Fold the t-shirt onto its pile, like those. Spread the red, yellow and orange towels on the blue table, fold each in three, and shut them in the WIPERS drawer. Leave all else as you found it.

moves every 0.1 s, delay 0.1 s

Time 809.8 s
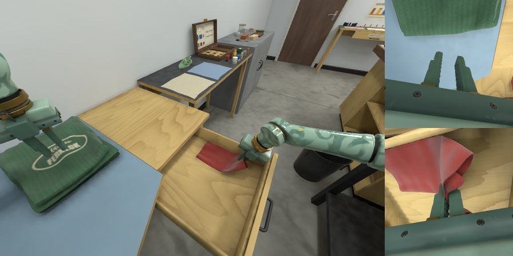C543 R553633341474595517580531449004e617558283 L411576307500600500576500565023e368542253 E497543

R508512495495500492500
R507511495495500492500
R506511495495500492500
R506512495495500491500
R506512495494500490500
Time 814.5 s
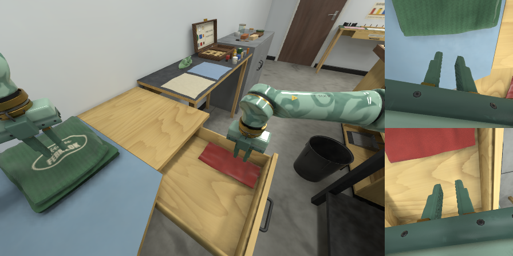C543 R541603322500600499584499446022e607539294 L411576306500600500576500565023e368542253 E497543

B489504503
B477508506
B465512509
B456516512
B449518513
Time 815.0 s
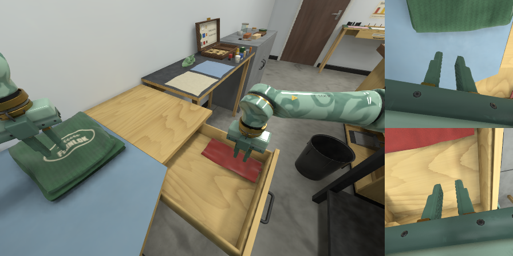C543 R541603322500600499584499446022e607539293 L411576306500600500576500565023e368542252 E497543

B444519514
B443520515
B445519515
B449518513
B457515511
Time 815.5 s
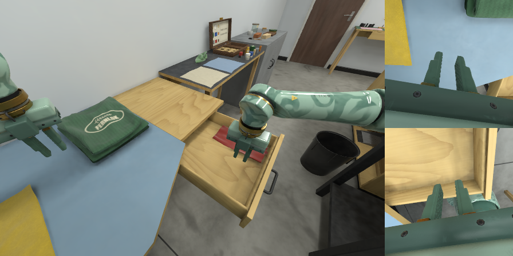C543 R541603322500600499584499446022e607539294 L411576307500600500576500565023e369542253 E497543

B467512509
B479508506
B491503502
hold
hold
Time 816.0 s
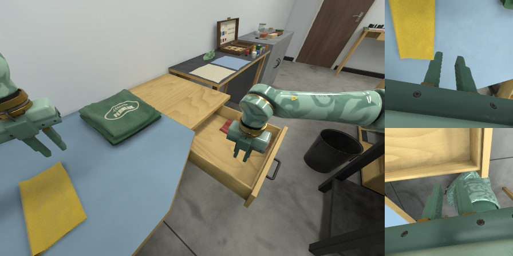C543 R541603322500600499584499446022e607539294 L412576307500600500576500565023e369542253 E497543

hold
hold
R498500498501499502540 L499501498500497500540
R497500497502499503540 L497502496500493500540
R494500494503498505540 L495503493500490500540
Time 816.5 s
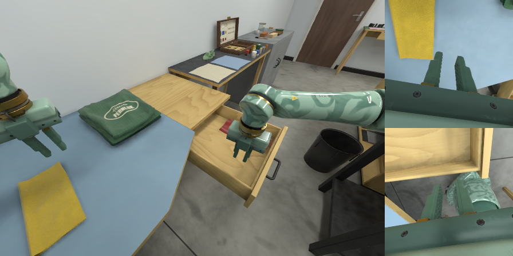C543 R541603322499600500584500446036e607539293 L411576306500600500575500566024e368542253 E497543

R491500493503498507518 L494504491500487500535
R490500492504497508500 L492506490500484500500
R490500492505497509500 L492507490500483500500
R489500491505497510500 L492507489500482500500
R488500491505497510500 L492508489500482500500
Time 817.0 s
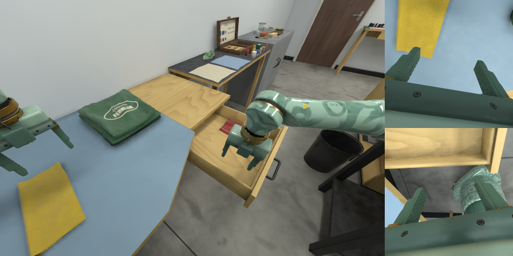C543 R536603319487599506586515451080e612543290 L408579302500600500556500583090e366542246 E497543

R488500491505497509500 L492509490500482500500
R488501491505497509500 L492509491500482500500
R488501492505496510500 L492509491500482500500
R488501492505496510500 L493510490500482500500
R489501491504497509500 L493510491500482500500
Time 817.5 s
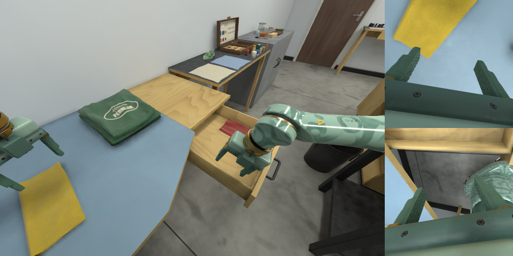C543 R530604314469594514584534458080e616548286 L404584297500600500524500597090e364542238 E497543

R488501491504497510500 L493510492500482500500
R488501492505497510500 L493511492500483500500
R488501492505497510500 L493511492500482500500
R487501491505496510500 L493511492500482500500
R487501492505496510500 L494512492500483500500
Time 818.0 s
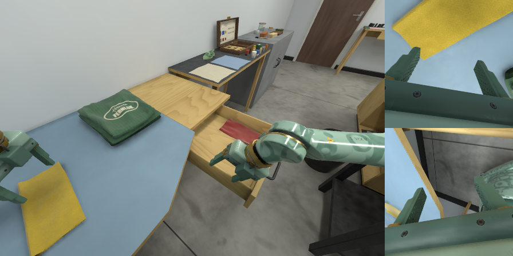C543 R523605310452585519579552467080e620553281 L400590292500600500490500600090e363542231 E497543

R487503492505496512500 L494513493500482500500
R488504492504496513500 L494513493500482500500
R488505492504496513500 L494514493500482500500
R487506491504496513500 L495515494500482500500
R486508492504496514500e503513490 L495515494500482500500
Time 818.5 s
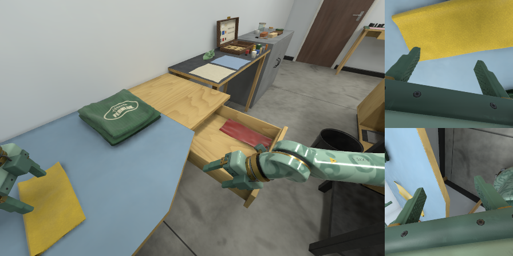C543 R517606306433571522567570478080e623560275 L396598289500600500458500591090e363542225 E497543

R487508493504496513500 L495516494500483500500
R488507493504497512500 L495515495500484500500
R489507493503497511500 L496513495500485500500
R492506494502497509500 L497510496500489500500
R494504496502498506500 L498508498500493500500
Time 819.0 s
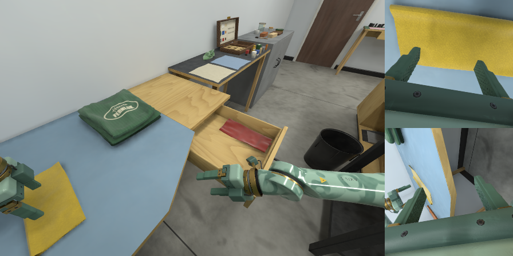C543 R510611302417552521551585487080e623568271 L394606286500600500431500573090e363541222 E497543

L499504499500496500500
hold
hold
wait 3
R499500499
hold
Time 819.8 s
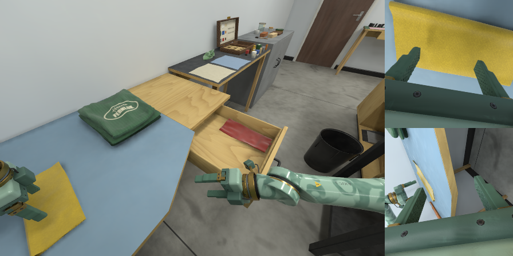C543 R508612301414547521546588489080e623570270 L393608285500600500426500568090e363541222 E497543

hold
R500500500
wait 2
L500502500
L500505500
L501508499
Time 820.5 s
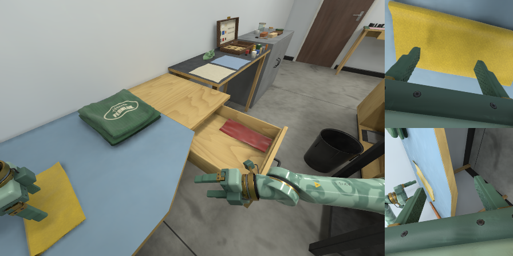C543 R508612301414547521546588489080e623570270 L393609285500600500426500568090e363542222 E497543

L501510499
L501512500
L500513500
L500513500
L500511499
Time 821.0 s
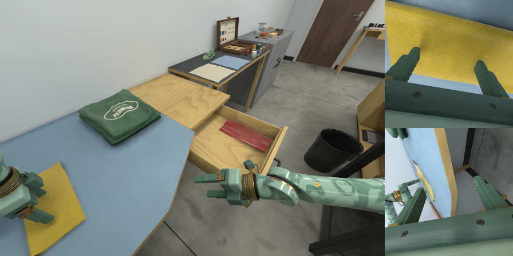C543 R508612301414547521546588489080e623570270 L394615285500600500426500568090e363543223 E497543

L501508499
L501506500
L500503500
hold
hold
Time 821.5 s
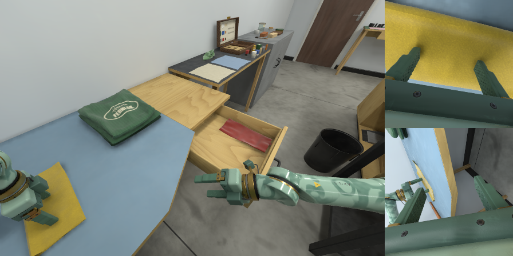C543 R508612301414547521546588489080e623570270 L394619285500600500426500568090e363543224 E497543

hold
L500500500
L500501500
hold
L500501499
L500502499
L500502500
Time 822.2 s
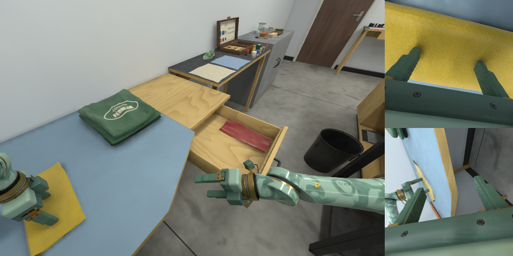C543 R508612301414547521546588489080e623570270 L394619285500600500426500568090e363543224 E497543

L501501500
L501501500
L500501500
L500502499
hold
hold
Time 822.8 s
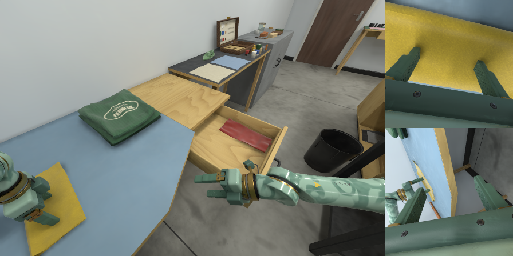C543 R508612301414547521546588489080e623570270 L394620285500600500426500568090e363544225 E497543

hold
L501501500501499500500
L504501501501498500500
L509501501500497500500
L513502502500497500500
L516501503500496500500
L519501504500495500500
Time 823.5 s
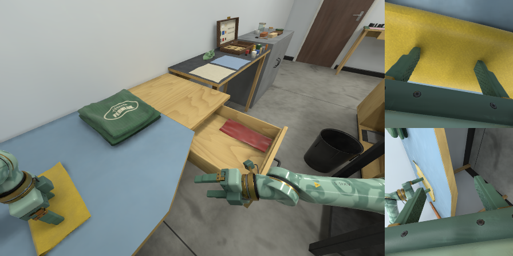C543 R508612301414547521546588489080e623570270 L397620286500600500424500565090e363545226 E497543

L520501505500494500500
L520501504500494500500
L520501504501494500500
L520501505501494499500
L519501505500495499500
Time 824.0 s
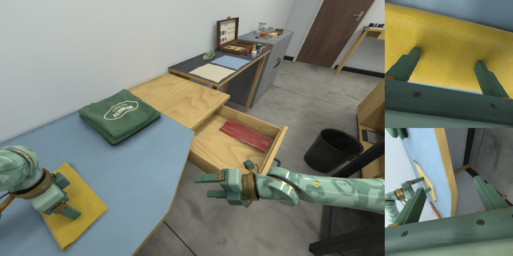C543 R508612301414547521546588489080e623570270 L407620288500600500417500556090e363548234 E497543

L520501505500495500500
L520501505500494500500
L520501505500495499500
L520501505500496499500
L520501505500496500500
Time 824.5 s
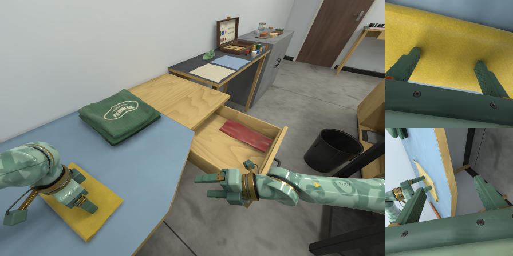C543 R508612301414547521546588489080e623570270 L417620291501600500412500548090e366552242 E497543

L520501506500496500500
L520501506500496499500
L519501506500496499500
L519501506500496500500
L520501506500496500500
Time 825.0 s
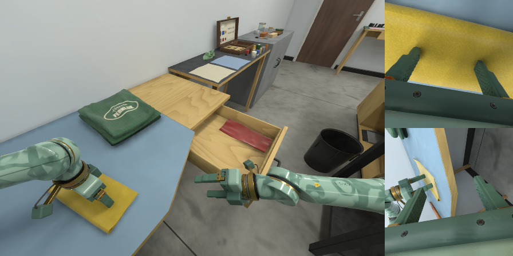C543 R508612301414547521546588489080e623570270 L427620294501600500409500541090e369556252 E497543

L520501506500497499500
L519501506500497499500
L519501506500496499500
L520501506500496500500
L520501506500496500500
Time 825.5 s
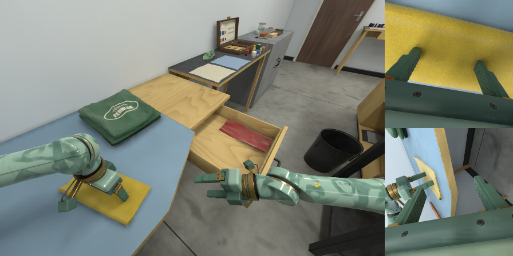C543 R508612301414547521546588489080e623570270 L436620298501600500406500535090e375558262 E497543

L519501506500497499500
L519501506500497499500
L519501506
L519501506500498499500
L519501506
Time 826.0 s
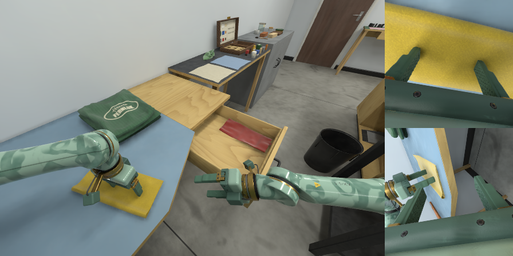C543 R508612301414547521546588489080e623570270 L446620302500600500404500529090e381560271 E497543

L520501506500499499500
L520501506500499500500
L519501506500499500500
L519501506500499499500
L519501506500498499500
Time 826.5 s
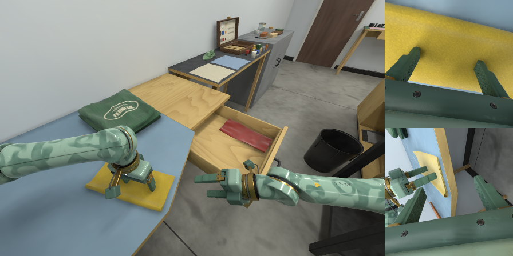C543 R508612301414547521546588489080e623570270 L456620305500600500404500527090e389561279 E497543

L519501506
L519501506500499499500
L518501506500499499500
L517501505500499499500
L515501504500499499500
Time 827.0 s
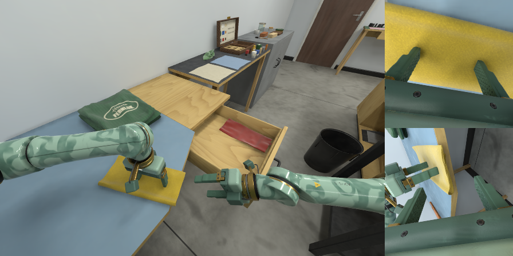C543 R508612301414547521546588489080e623570270 L465620309500600500403500524090e398561286 E497543

L511501504
L507501502
hold
hold
hold
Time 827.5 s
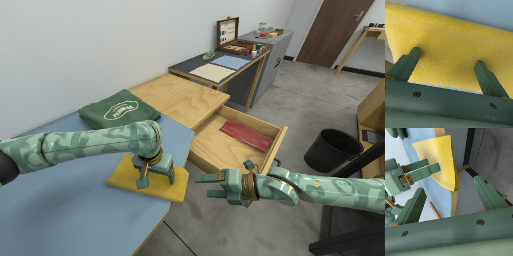C543 R508612301414547521546588489080e623570270 L470620311500600500403500523090e402561288 E497543

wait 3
L500493499
L499485499
R500499499500500501500 L497477499
L493472499500502500500
R499500500500500501500 L487470498500505500500
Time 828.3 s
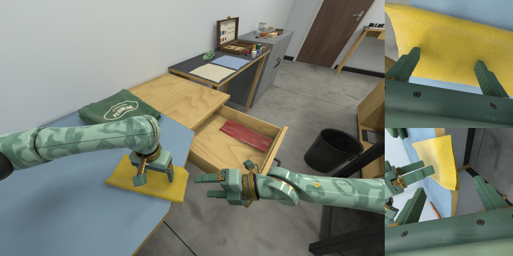C543 R508612301414547520546588489080e623570270 L470614310501600500403501523090e401557289 E497543

R498501501500500502500 L480469496500507500500
R496502501501500502500 L472470496500508500500
R495502501501500502500 L466472495499508501500
R494502501501500502500 L461475495499509501500
R493502502500500503500 L460477495500509501500e472491474
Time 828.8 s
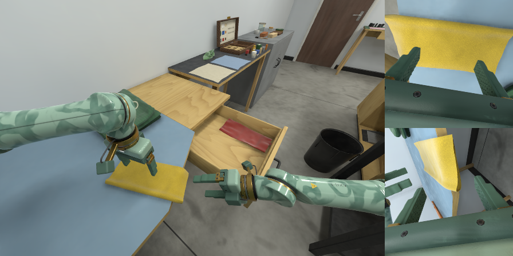C543 R506613302413544521543590490080e622572270 L457599308501600501406501535090e390547283 E497543

R493502502500500503500 L461479496500509501500
R493503501501500502500 L463481497499509501500
R493503502 L465483498499512500500
R492503502500500501500 L466485498500515500500
R492503502500500501500 L467487499500516501500
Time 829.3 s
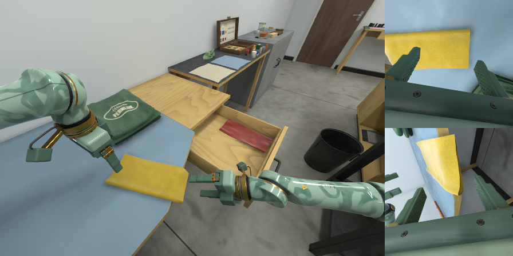C543 R503614303411540521539591491080e619576271 L437588306501600500415501552090e377542268 E497543

R492504501500501501500 L467487499500516501500
R491504501501500501500 L468488500500516501500
R490505502501500501500e491507504 L468490500500516501500
R490505502500500501500 L471492501500514501500
R491504501500500501500 L475494501500512500500
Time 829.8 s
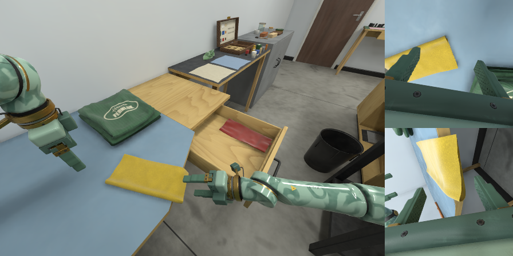C543 R498616304410538521537592491080e615580272 L420581306501600500434500575090e370541257 E497543

R493503501 L480496501500510501500
R495502501 L486497501500507501500
L493499500500504500500
hold
R500500500
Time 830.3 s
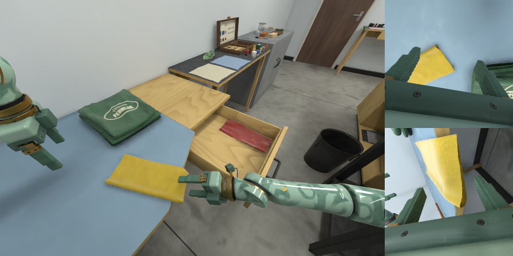C543 R494618305410538521537593491080e612583273 L411579307501600500448501585090e368542252 E497543

L500499500
R499500500500500501500
R496501501
R491502502
R489503503
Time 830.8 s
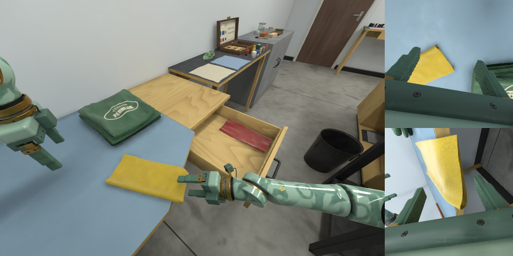C543 R493619305410537521536593491080e611584273 L411579307501600500448500585090e368542252 E497543

R489503503
R489503503
R489503502
R493502501
hold
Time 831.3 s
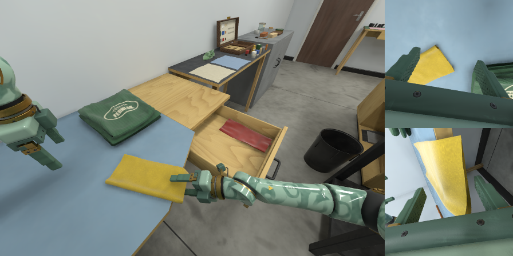C543 R487621307409537521536593491080e606588275 L411579307501600500448500585090e368542252 E497543

hold
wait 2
R500499500500500500460
R500499500500500500460
R500500499500500500460
R500500499500500500486
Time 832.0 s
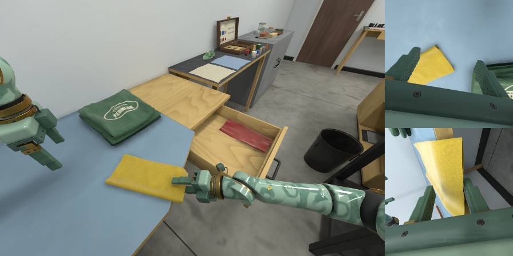C543 R487621307410537521536593491038e605588276 L411579307501600500448500585090e368542252 E497543

hold
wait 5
R502498499500500500466
R504498499
R504498499
hold
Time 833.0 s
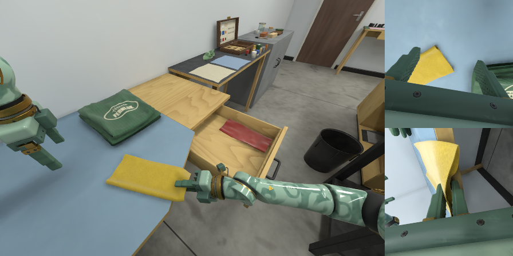C543 R487620307410537521536593491010e606588275 L411579307501600500448500585090e368542252 E497543

hold
hold
R500500500
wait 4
R500497499
R501494499
R501490500500500499500e502495503
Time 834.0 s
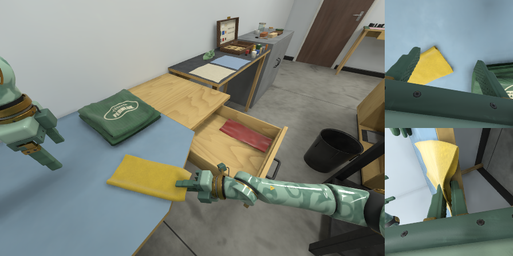C543 R488619306410537521536593491010e606588275 L411579307501600500448500585090e368542252 E497543

R501487500500500498500e502494505
R499485500500500496500e500493507
R498485500499500495500e498493509
R496485500499500495500e496492511
R496487500499500496500e495493511
